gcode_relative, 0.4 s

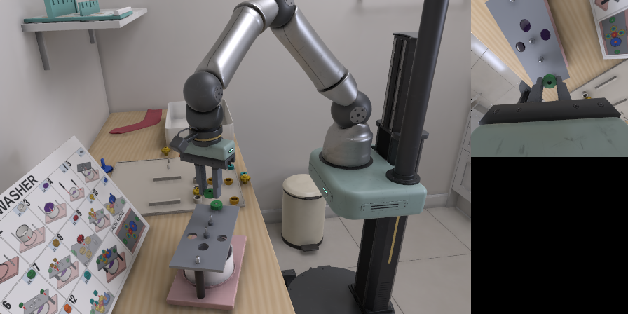R 479 295 966, -1 0 -100, 84 -54 0, 26. Base. Camera 489 995 1372, -9 -90 -42, -99 11 -3

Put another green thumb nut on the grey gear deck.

G91 G1 X19.1 Y90.7 Z16.4 A0.1 B-0.2 C9.7 S0.0
